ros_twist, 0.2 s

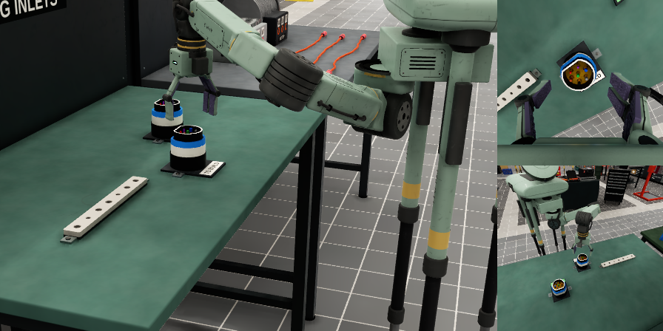R 657 -36 985, 3 -1 -100, -81 -59 -2, 96. Base. Camera 546 1578 1460, -1 -94 -35, -100 1 2

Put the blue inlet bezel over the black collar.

twist: {linear: {x: -0.098, y: 0.008, z: 0.128}, angular: {x: -0.02, y: -0.47, z: 0.00}}
gripper: {position: 0.096}
cmd_vel: {linear: {x: 0.000, y: 0.000}, angular: {z: 0.00}}
